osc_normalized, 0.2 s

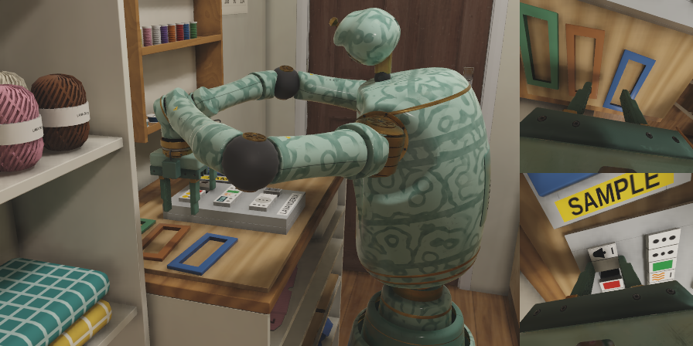R 559 63 68, 1 1 -100, -100 0 -1, 43. L 496 321 108, 0 0 -100, -100 0 0, 53. Base. Camera 4 1291 532, 29 -90 -31, -95 -31 0

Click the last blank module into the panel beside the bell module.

[0.000, 0.000, 0.006, -0.006, 0.000, 0.000, 0.04, 0.000, 0.000, 0.000, 0.000, 0.000, 0.000, 0.04, 0.000, 0.000, 0.000]
